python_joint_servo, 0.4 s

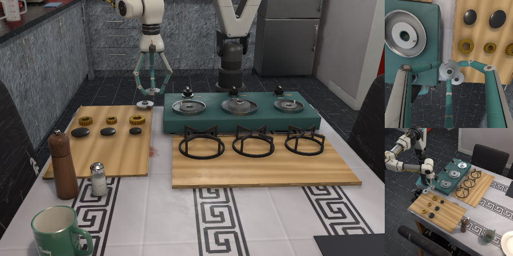R joints 81 99 -88 118 -93 81 -32, 330 -452 104, 0 -1 -100, -64 -77 1, 51, tips 0 -30 199, 29 17 199, -28 16 199. Torso joints 319. Base. Camera 1538 -694 549, -86 28 -44, 30 95 1
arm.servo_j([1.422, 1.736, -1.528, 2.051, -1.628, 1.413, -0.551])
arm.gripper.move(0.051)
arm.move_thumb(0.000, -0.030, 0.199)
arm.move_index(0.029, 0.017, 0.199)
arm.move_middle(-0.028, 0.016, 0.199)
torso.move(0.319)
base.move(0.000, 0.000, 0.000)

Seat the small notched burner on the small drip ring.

arm.servo_j([1.431, 1.438, -1.470, 2.099, -1.647, 1.502, -0.569])
arm.gripper.move(0.036)
arm.move_thumb(0.000, -0.018, 0.196)
arm.move_index(0.011, 0.006, 0.194)
arm.move_middle(-0.011, 0.006, 0.194)
